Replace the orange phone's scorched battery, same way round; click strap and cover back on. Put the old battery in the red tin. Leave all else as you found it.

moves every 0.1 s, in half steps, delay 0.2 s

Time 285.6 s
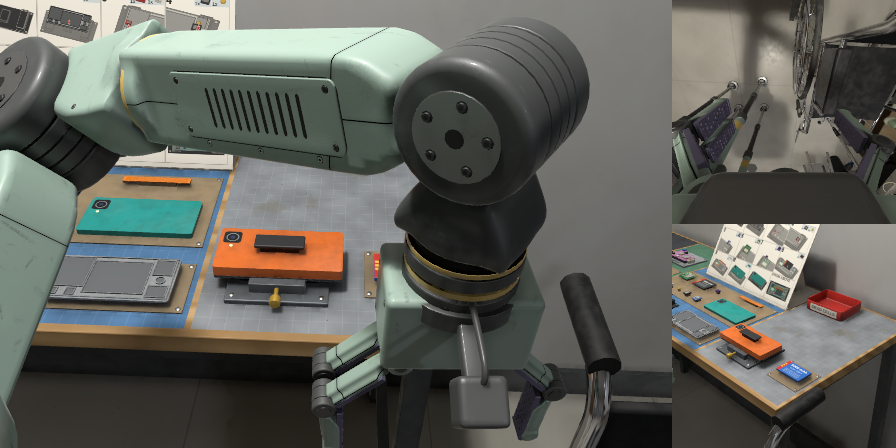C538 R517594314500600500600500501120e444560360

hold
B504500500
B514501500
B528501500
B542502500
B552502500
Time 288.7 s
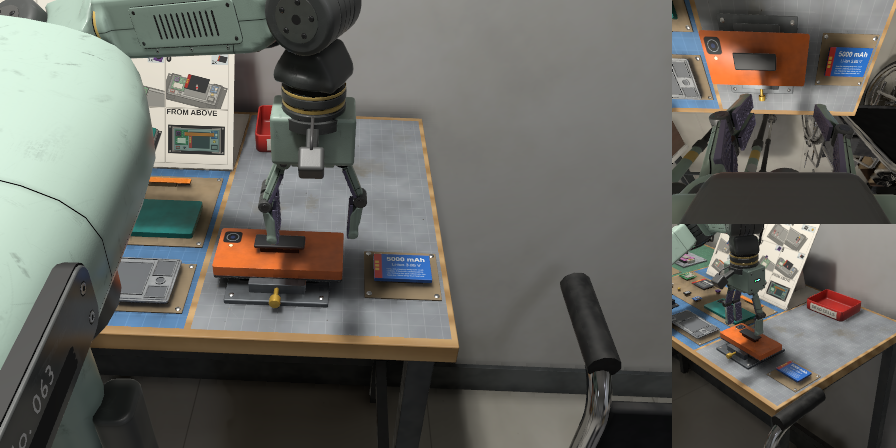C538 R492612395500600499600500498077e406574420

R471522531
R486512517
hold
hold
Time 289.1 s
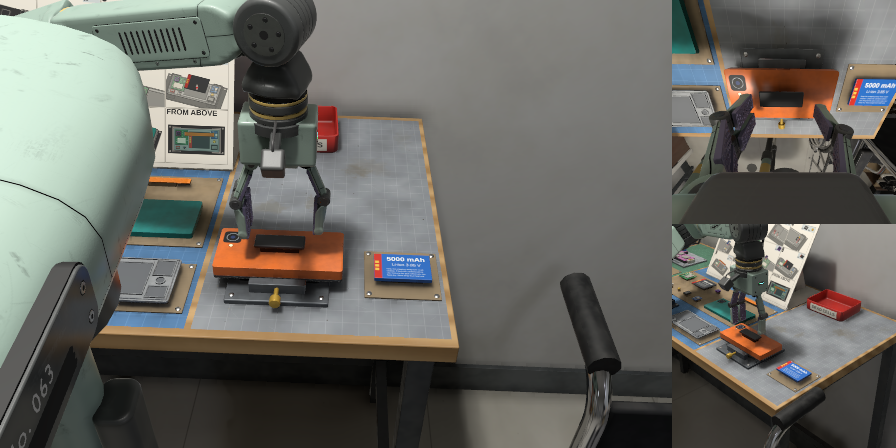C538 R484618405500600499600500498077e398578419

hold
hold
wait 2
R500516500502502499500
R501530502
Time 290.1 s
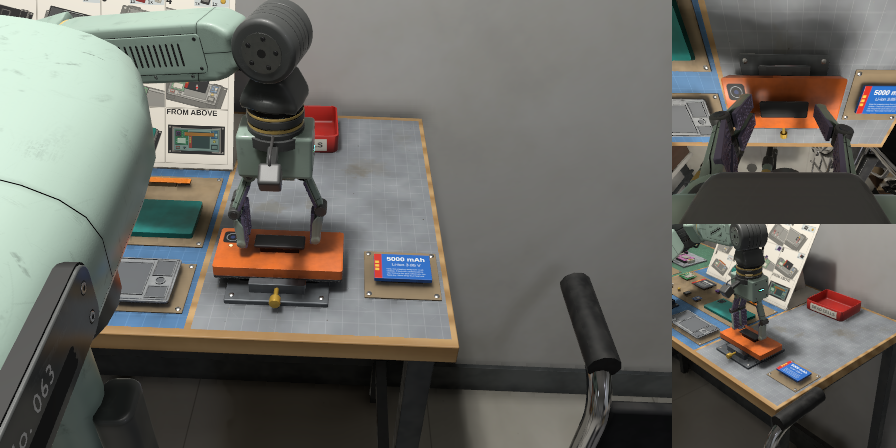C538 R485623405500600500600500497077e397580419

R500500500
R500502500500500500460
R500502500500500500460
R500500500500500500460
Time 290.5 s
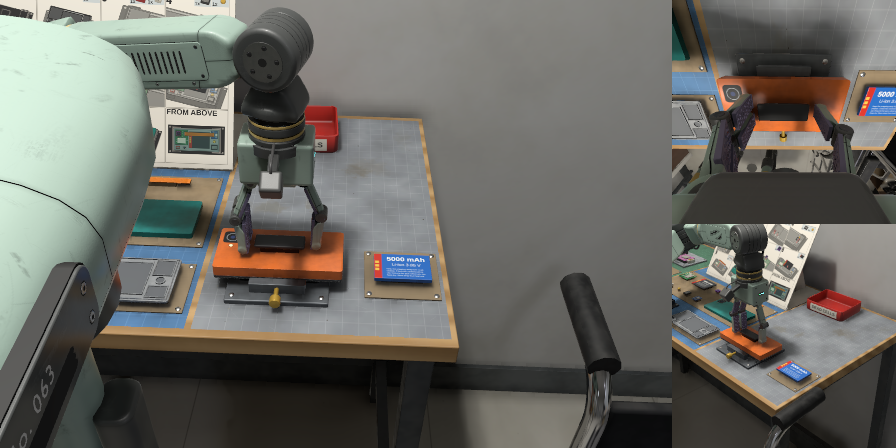C538 R485624405500600500600500497076e397581419

R500498500500500500460
R500500500500500500460
R500500500500500500490
R500500500500500500490
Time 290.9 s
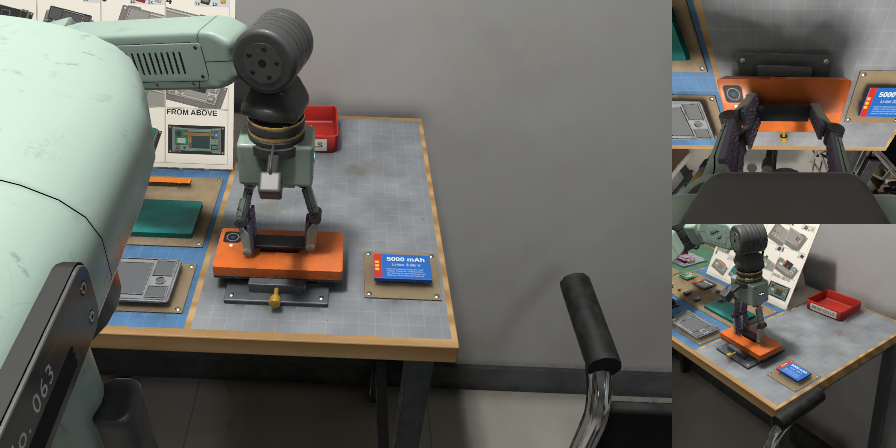C538 R485625405500600500600500497064e397581419

R500500500500500500490
hold
hold
hold
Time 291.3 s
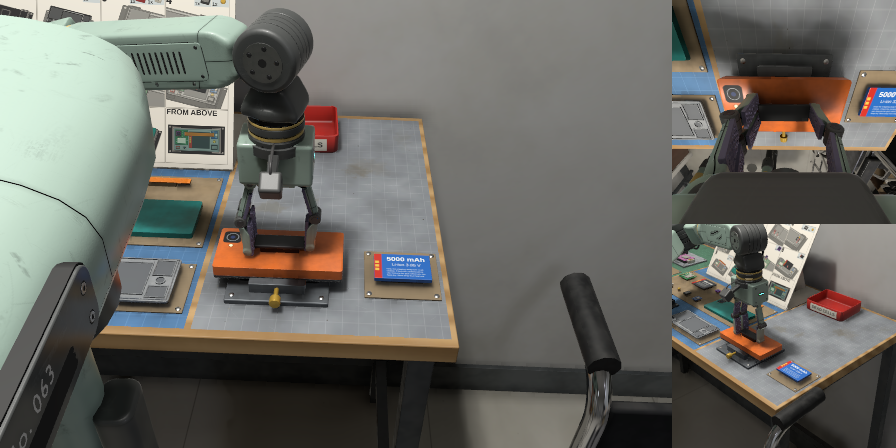C538 R485624405500600500600500497063e397581419

hold
R500494500
R500488500
R500480500
R501472502
R500474509
R499472519e497484495
R494478549e487468484
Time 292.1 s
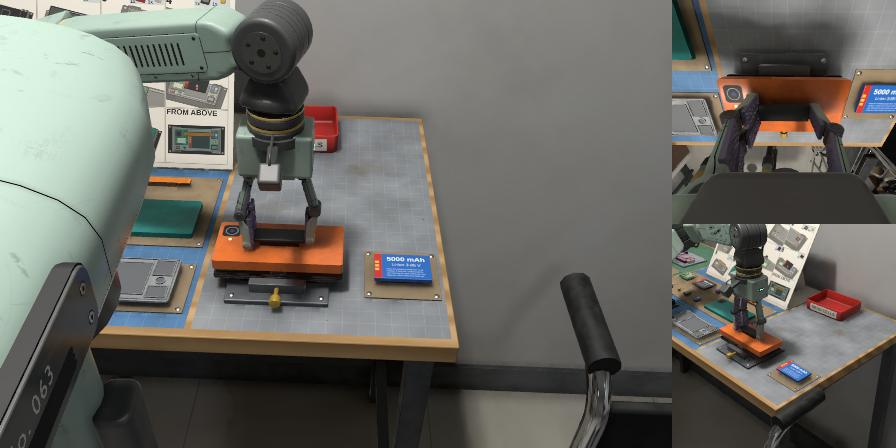C538 R485621405500600501600500497063e398579419

R494488581e483474484
R491496601
R491502605
R491518589
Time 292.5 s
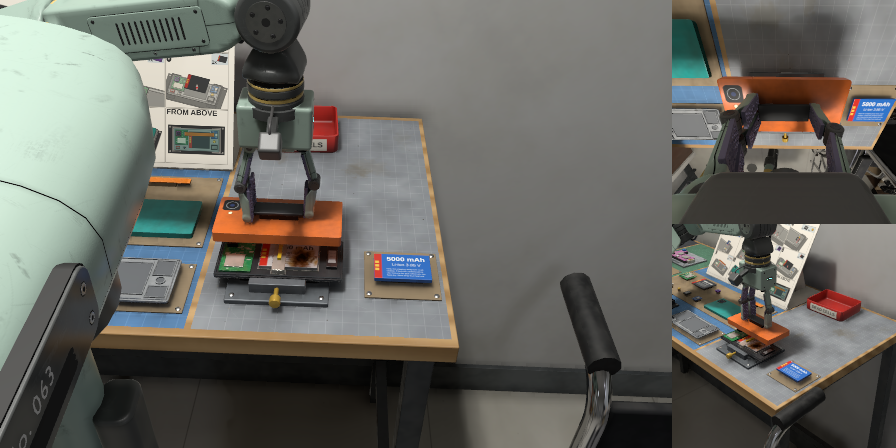C538 R484617417500600500600500497063e395575417

R493536567
R498552538
R499558512
R500548500
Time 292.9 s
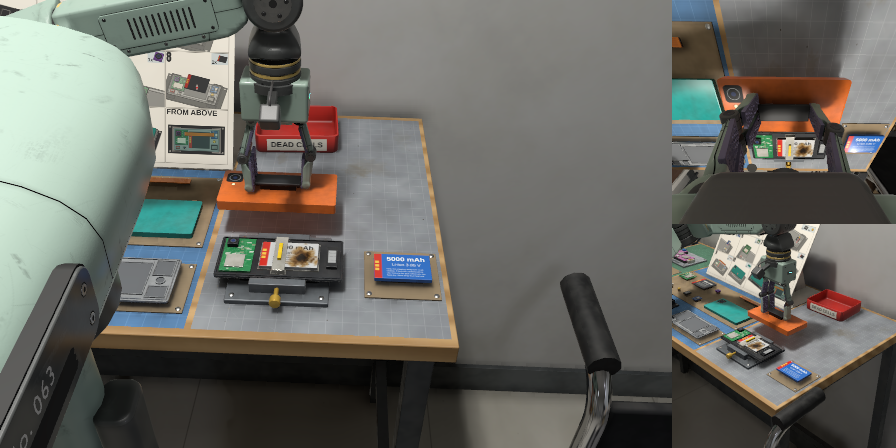C538 R482622434500600500600500497063e395580418

R502530499
R500512500
hold
hold
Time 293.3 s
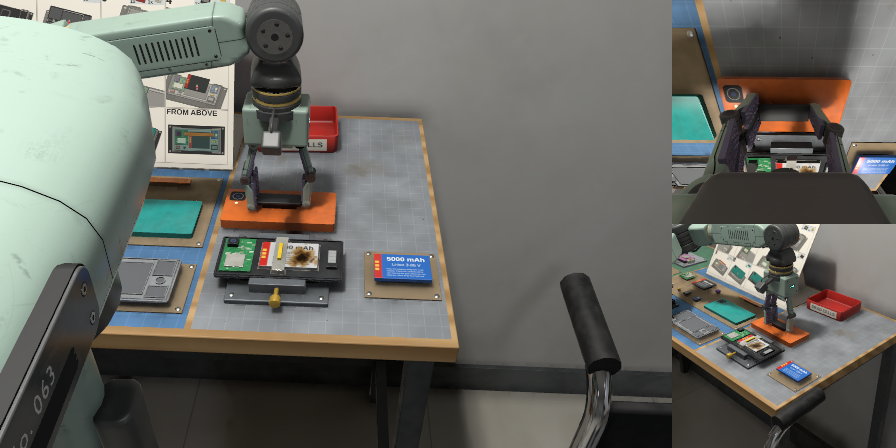C538 R482630435500600500600500497063e395584419

hold
R500500500499500498514
hold
hold
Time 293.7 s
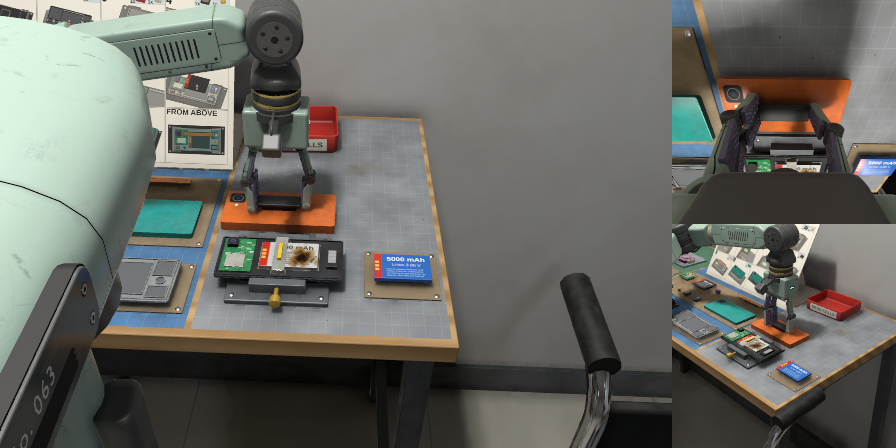C538 R482630435500600500600500497064e394584419

hold
hold
hold
R500484500500498500500
R501468497501490502500
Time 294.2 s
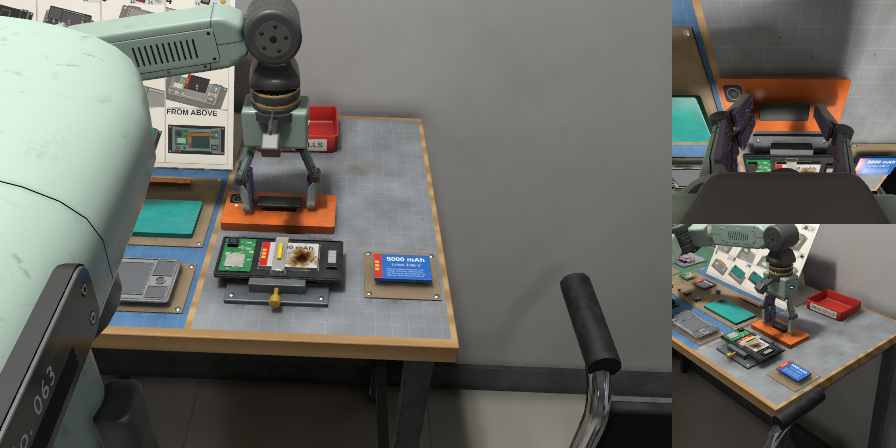C538 R482630435501600500600499497077e394584419

R501462488501468502500
R502468478500446500500
R503478467500434500500
R503486460500432500500
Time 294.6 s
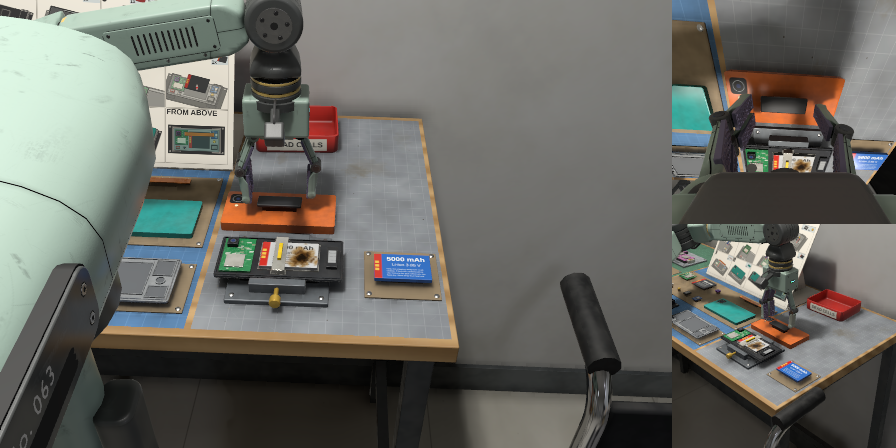C538 R482624433500600500599500512077e395579418

R504494457500432500500
R505498454499432498500
R505502454499432498500
R503500455498432501500e501492497
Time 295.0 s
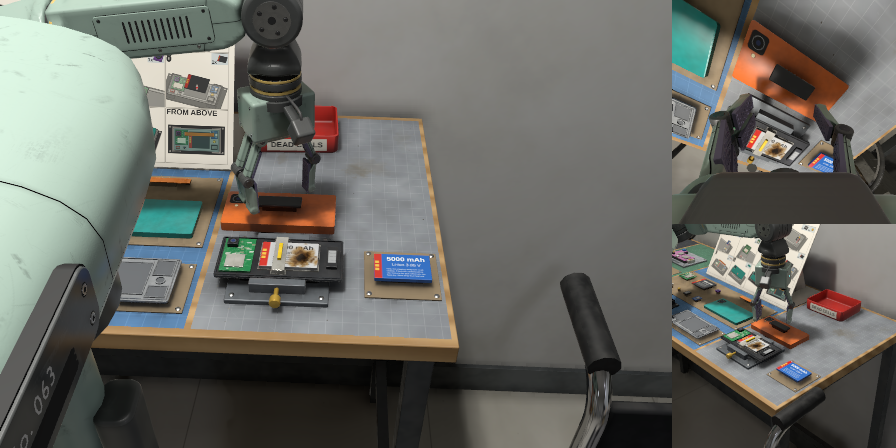C538 R483622426500600501585500553077e394573416

R503500455498432501500e503496501
R505500454500430500500e504502503
R503500455500432500500e501502502
R503500455500434500500e504494498
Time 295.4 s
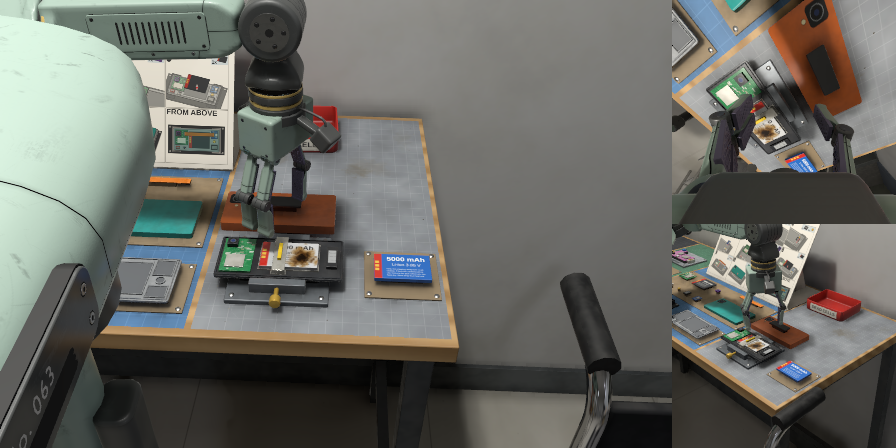C538 R484622417500600500550500587077e394570414

R503500460500452500500e505498502
R504500466500474500500e507514510
R503500480497488499500e506518511
Re503510505
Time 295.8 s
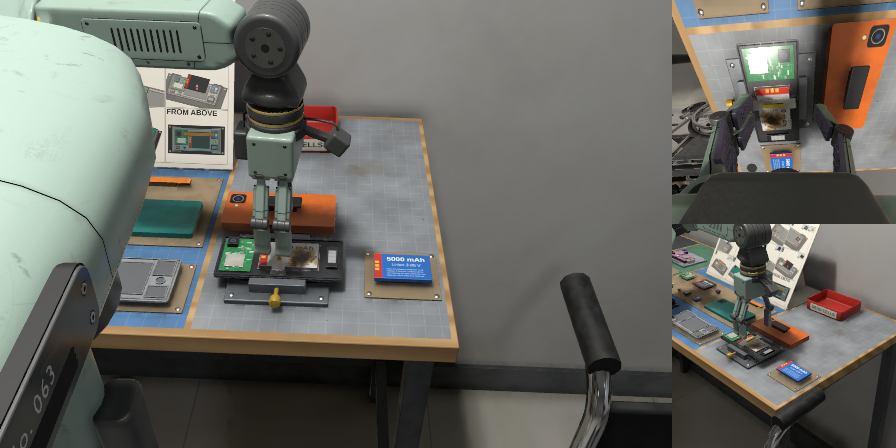C538 R484622406500600501506499600077e395570415

hold
hold
hold
hold
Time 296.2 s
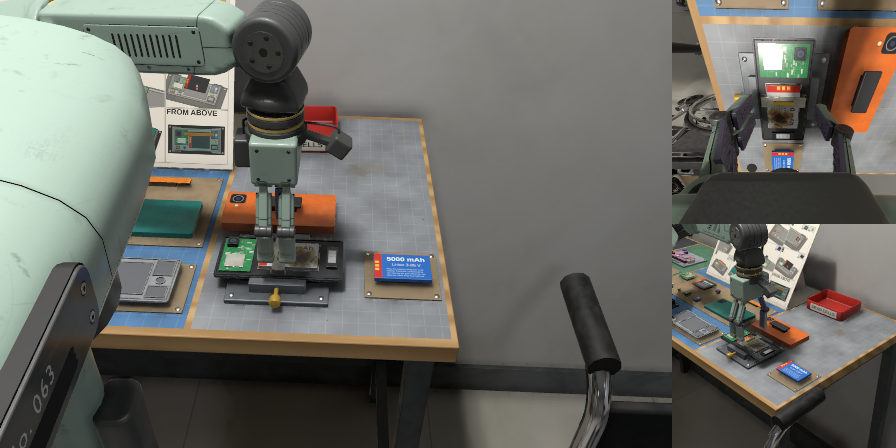C538 R485622405500600500503500600077e395571415

hold
R500516500
R500530500
R500532500
R499524498
hold
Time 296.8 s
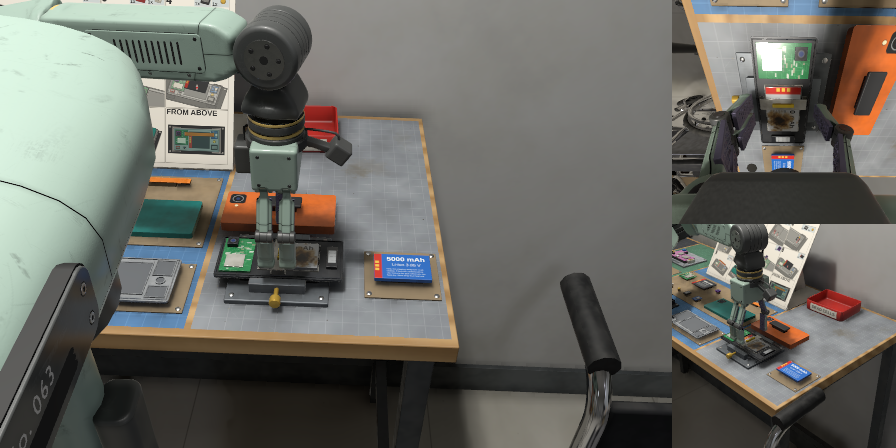C538 R485625405500600500503500600077e395573416

R500504500
hold
R500500500500500500460
R500500500500500500460
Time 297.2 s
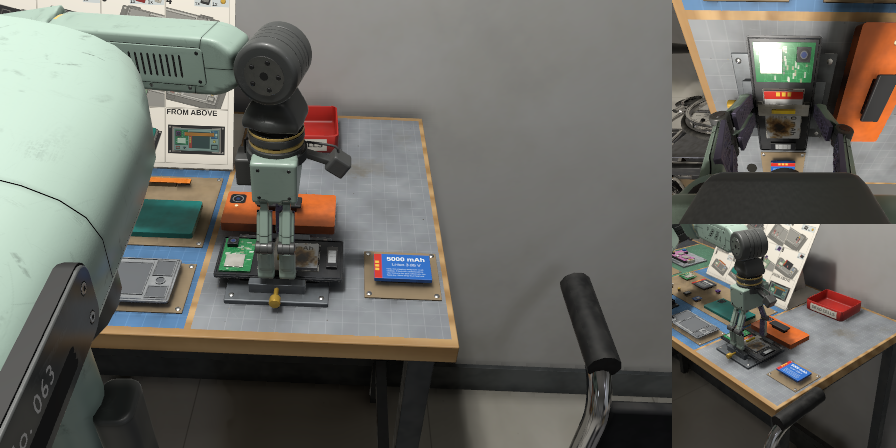C538 R485628405500600500503500600077e395574416

R500500500500500500460
R500500500500500500460
R499500503500500500460
R499500503500500500490
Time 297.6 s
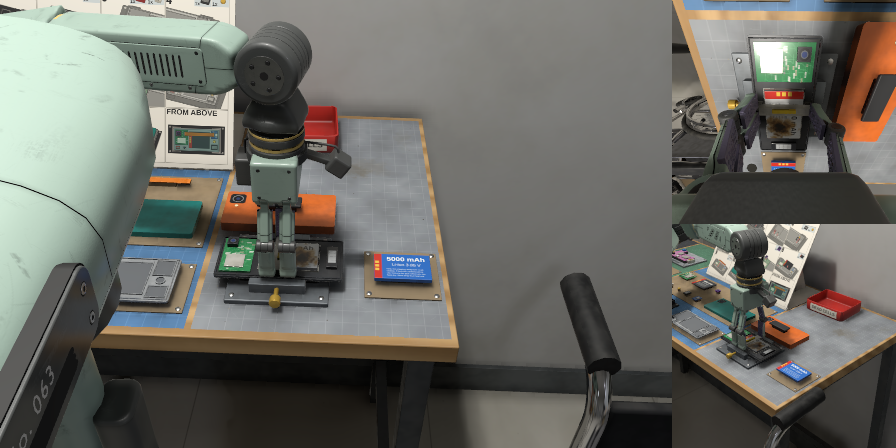C538 R485628405500600500503500600065e395574416

R499500503503500501490
R501500502503500501490
hold
hold
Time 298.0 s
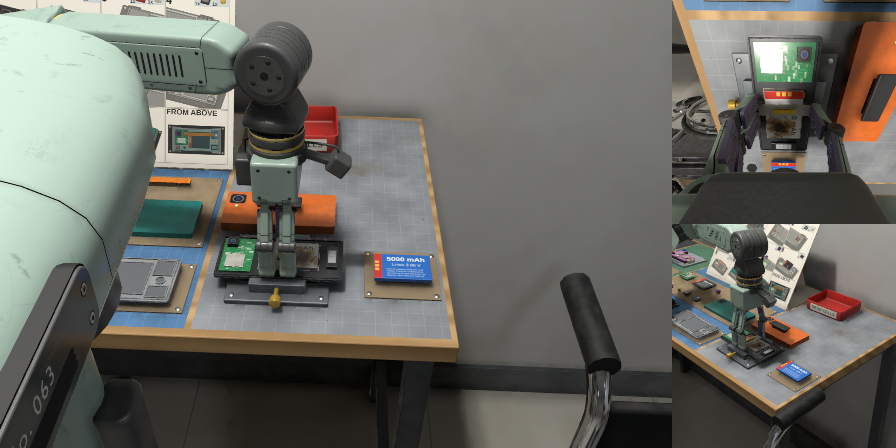C538 R485628405500600500503500600065e395574416

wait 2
R499494503
R499488503
R499482503
R501476502
R506476506
R516476517
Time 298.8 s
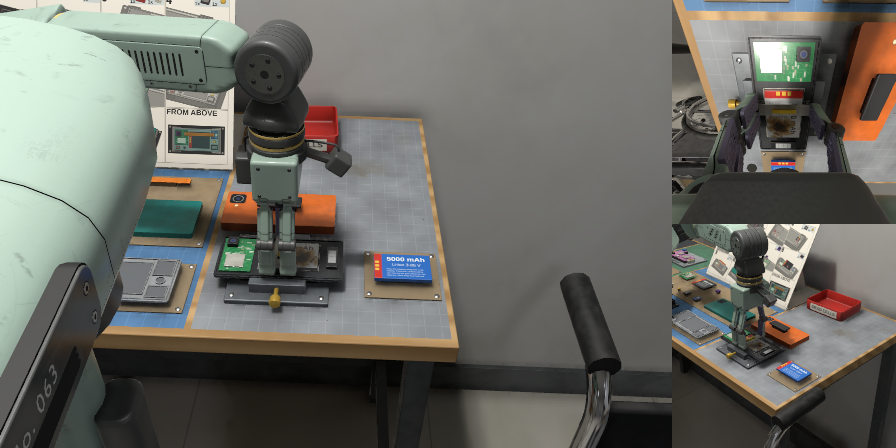C538 R485626405500600500503500600064e395573416

R536480537
R555490556
R570498571
R573500576
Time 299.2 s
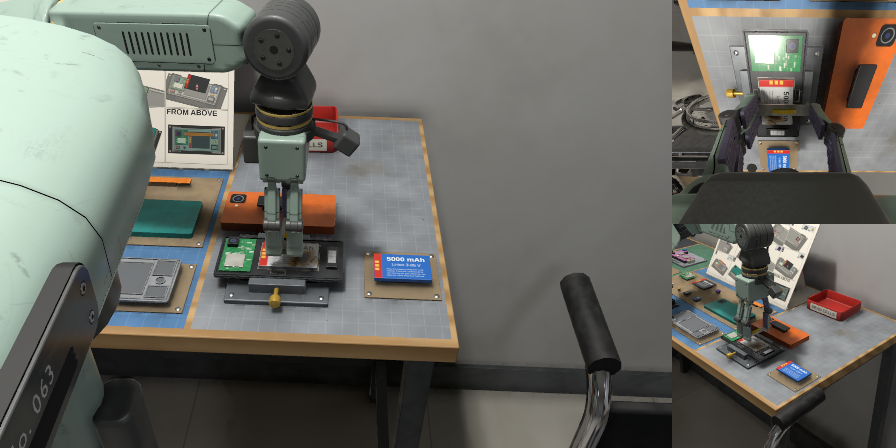C538 R488622409500600500503500600064e399571417

R573500576
R569504572
R551518552
R531534533
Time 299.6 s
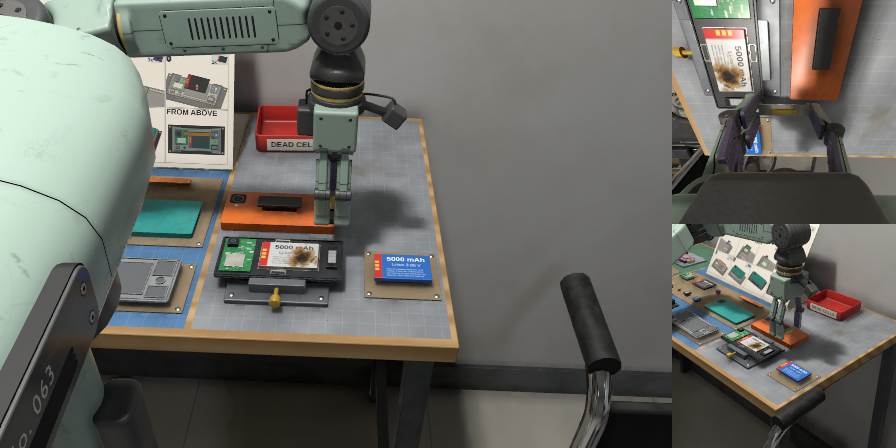C538 R503621424499600499503501600064e414572421

R515550515
R505556504
R500546500
R500528500
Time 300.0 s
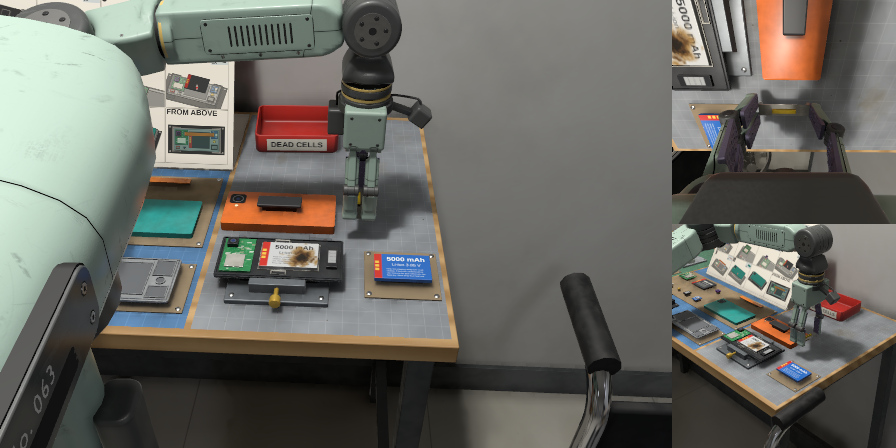C538 R511629431500600500503500600064e421576423

hold
R500504500
hold
hold
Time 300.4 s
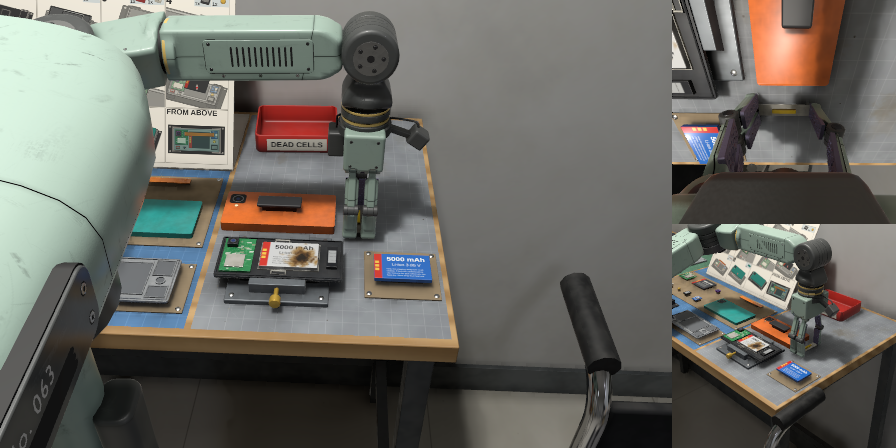C538 R511634431500600500503500600064e421578424

R500500500500500500511
hold
hold
hold
hold
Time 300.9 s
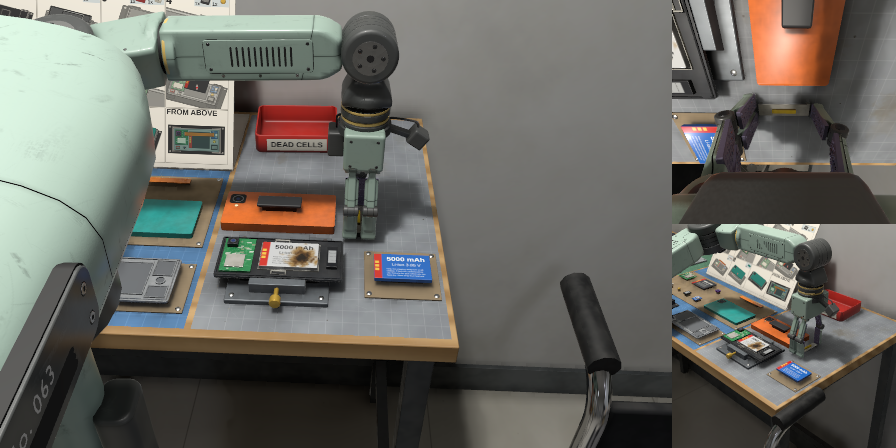C538 R511634431500600500503500600074e421578424

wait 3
R500484500500500500481
R497466499
R494452494
R487446484
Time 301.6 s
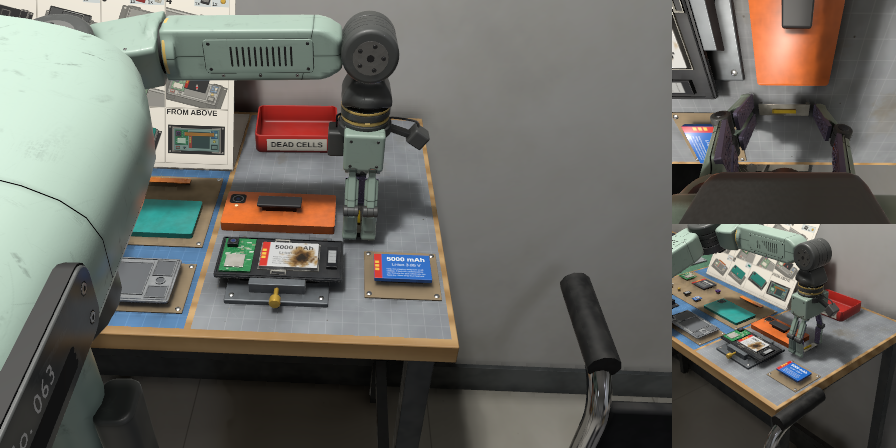C538 R511633431500600500503500600075e421578424

R469460464
R451478442
R439492429
R436498423
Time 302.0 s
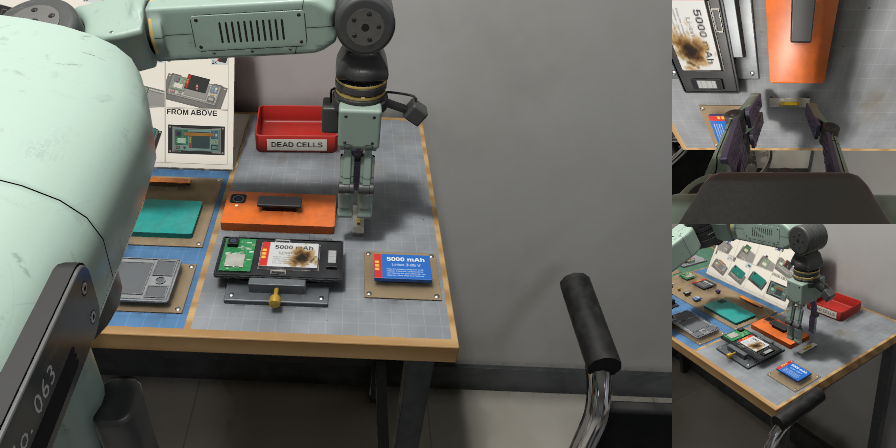C538 R508623428500600500503500600056e418573422

R437502425
R442502434e447502486
R456500449
R471500463
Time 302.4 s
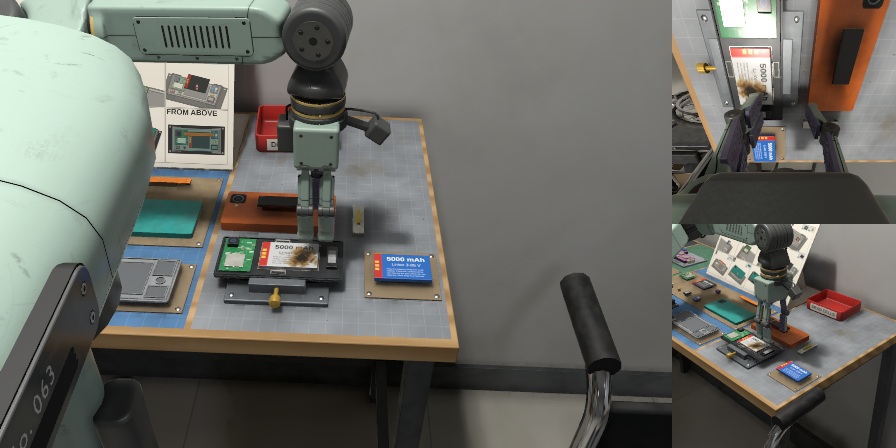C538 R493622411500600501503499600056e402570417

R486502483
hold
hold
R500500500
